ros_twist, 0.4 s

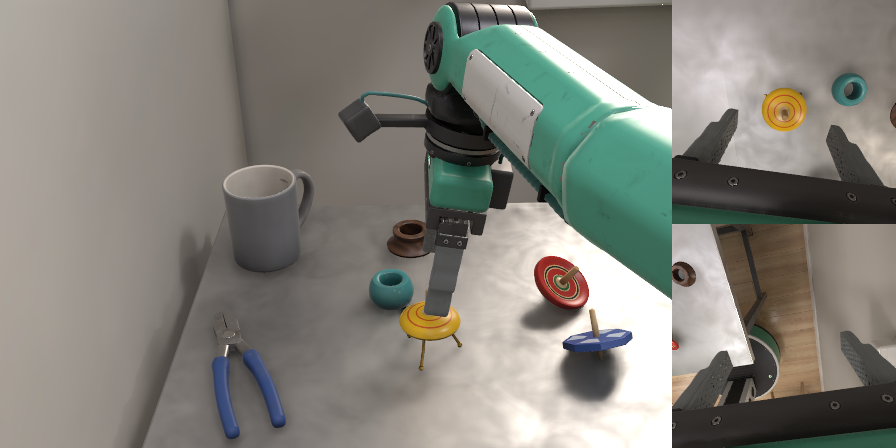R 549 -424 274, 0 0 -100, 0 -100 0, 110. L 615 -14 94, 18 0 -98, 0 -100 0, 90. Camera 626 678 555, 9 -86 -51, -100 -7 -6

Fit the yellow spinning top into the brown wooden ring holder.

right_twist: {linear: {x: 0.000, y: 0.000, z: 0.000}, angular: {x: 0.00, y: 0.00, z: 0.00}}
right_gripper: {position: 0.110}
left_twist: {linear: {x: 0.011, y: -0.002, z: -0.098}, angular: {x: 0.00, y: 0.00, z: 0.00}}
left_gripper: {position: 0.077}
